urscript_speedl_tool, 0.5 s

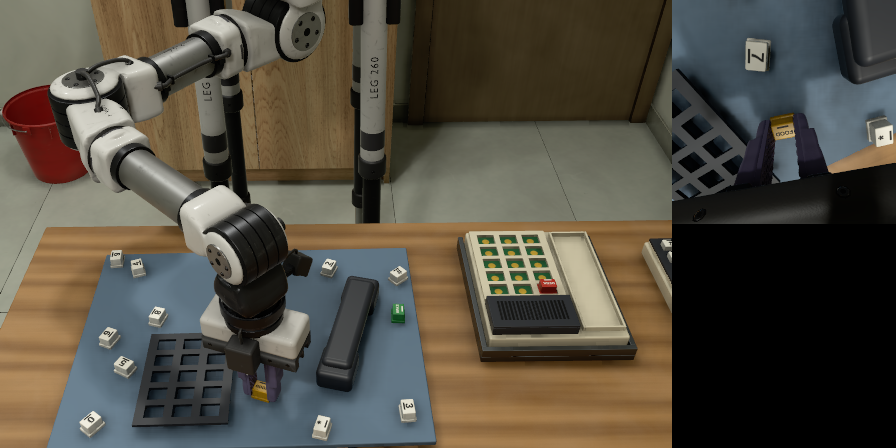R -90 698 538, 0 100 0, 95 0 -32, 19. Base. Camera 725, 0 64 77, 100 0 0

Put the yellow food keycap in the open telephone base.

speedl(in_tool([0.057, 0.060, -0.086, 0.00, 0.00, -0.05]), a=5)
rq_move(220)
set_base([0.000, 0.000, 0.000])
